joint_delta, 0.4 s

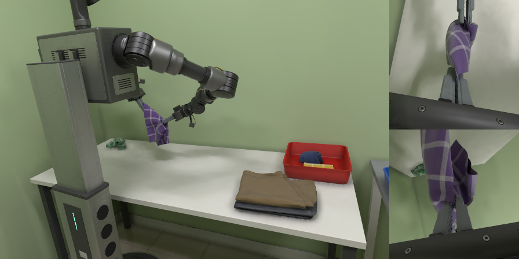R joints 56 40 -86 94 -37 29 36, 431 -70 248, -24 88 -40, -97 -26 0, 8. L joints 93 33 -114 119 -38 -4 81, 437 77 309, 0 -53 -85, -100 0 0, 2. Torso joints 930. Base. Camera -743 -928 636, 83 48 -30, 48 -88 -8

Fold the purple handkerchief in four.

R436536518472556558465519 L556455501520427507585498 B500500500
